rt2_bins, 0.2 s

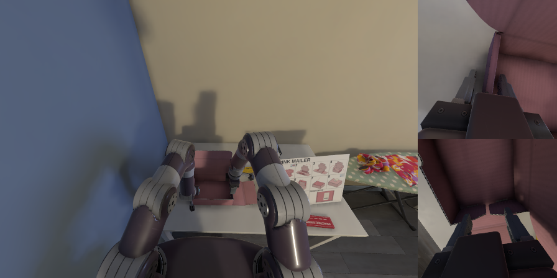R 456 -127 862, 2 0 -100, 100 -1 2, 67. L 466 110 806, 55 0 -83, 0 -100 0, 46. Base. Camera 21 1 1653, 73 1 -69, 2 -100 0

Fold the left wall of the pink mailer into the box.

0 128 128 128 128 128 128 70 128 128 128 128 128 128 131 128 128 128
